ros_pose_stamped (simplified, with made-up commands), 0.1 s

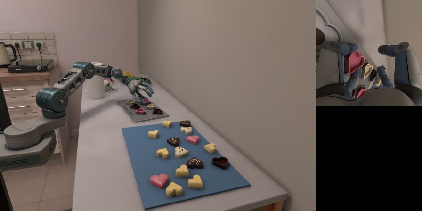R 749 314 63, 72 -39 -57, 2 -81 58, 75, tips 0 -51 157, 43 0 156, 0 43 156, -50 0 158. Base. Camera 394 -1010 517, 29 89 -35, 95 -30 1
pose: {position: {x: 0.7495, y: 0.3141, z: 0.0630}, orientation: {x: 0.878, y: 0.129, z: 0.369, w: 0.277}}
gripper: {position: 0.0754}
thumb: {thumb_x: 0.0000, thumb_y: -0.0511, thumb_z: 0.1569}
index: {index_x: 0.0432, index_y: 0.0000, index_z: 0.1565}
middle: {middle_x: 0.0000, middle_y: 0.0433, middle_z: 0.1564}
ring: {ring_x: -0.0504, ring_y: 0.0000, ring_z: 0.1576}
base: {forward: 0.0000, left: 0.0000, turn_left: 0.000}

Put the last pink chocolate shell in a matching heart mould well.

pose: {position: {x: 0.7496, y: 0.3143, z: 0.0632}, orientation: {x: 0.880, y: 0.128, z: 0.367, w: 0.274}}
gripper: {position: 0.0732}
thumb: {thumb_x: 0.0000, thumb_y: -0.0496, thumb_z: 0.1569}
index: {index_x: 0.0436, index_y: 0.0000, index_z: 0.1568}
middle: {middle_x: 0.0000, middle_y: 0.0437, middle_z: 0.1567}
ring: {ring_x: -0.0479, ring_y: 0.0000, ring_z: 0.1571}
